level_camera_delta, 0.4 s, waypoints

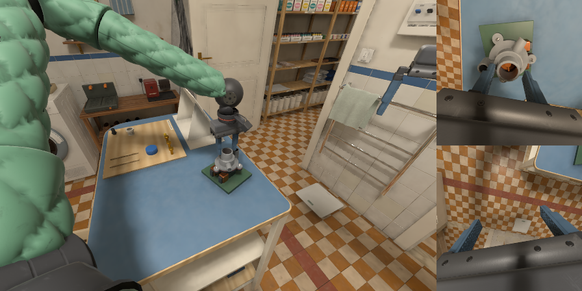R 404 157 312, 0 100 0, -77 0 64, 110. L 30 386 510, 0 100 0, -90 0 -43, 52. Base. Head 26 36. Camera 1372, 0 59 81, 100 0 0

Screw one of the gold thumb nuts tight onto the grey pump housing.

R500500499 L431477511500493500500 B500500500
